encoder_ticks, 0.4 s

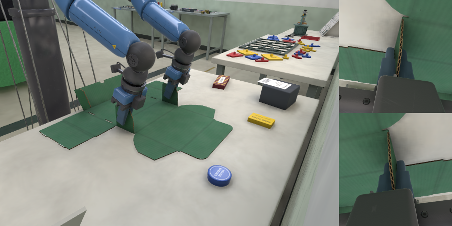R joints -11 45 16 3 -82 8, 540 -118 38, -35 -1 -94, 2 -100 0, 7. L joints -9 38 31 3 -89 9, 536 131 40, -34 -1 -94, 2 -100 0, 7. Torso joints 774. Base. Camera 1028 -570 408, -50 73 -47, 81 59 4
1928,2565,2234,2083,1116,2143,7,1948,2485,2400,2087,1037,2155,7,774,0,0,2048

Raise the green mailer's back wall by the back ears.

1925,2416,2535,2076,1027,2153,0,1944,2393,2580,2081,1003,2162,0,773,0,0,2048
